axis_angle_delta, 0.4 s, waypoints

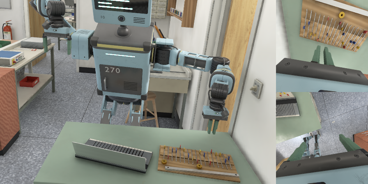R 364 -293 1171, 0 0 -100, 0 -100 0, 110. L 485 515 883, 0 0 -100, 3 -100 0, 13. Base. Camera 1640 227 1477, -93 -7 -35, -10 99 8

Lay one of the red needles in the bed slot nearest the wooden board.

right position: 0.0 0.0 0.0
left position: -2.2 2.1 -7.5; rotation: 0.07 -0.11 -0.99 3.1; gripper: 0.9
